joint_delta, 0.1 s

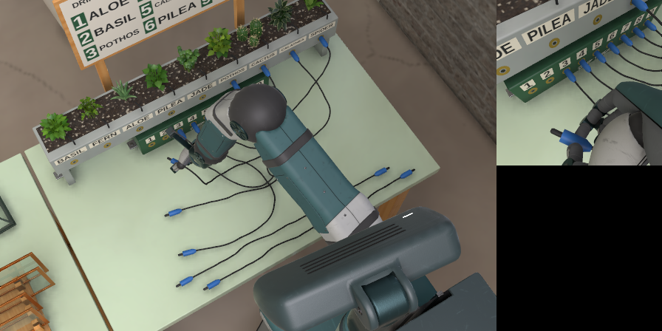R joints -15 53 110 -6 89, 569 172 142, 13 66 -74, 45 -71 -55, 1, tips 19 34 106, 19 56 107, 7 45 63. Torso joints 781. Base. Camera -135 363 1684, 36 -20 -91, -50 -87 -1

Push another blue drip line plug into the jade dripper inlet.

R545501491548581499t501517490i504484490m500500500 B500500500
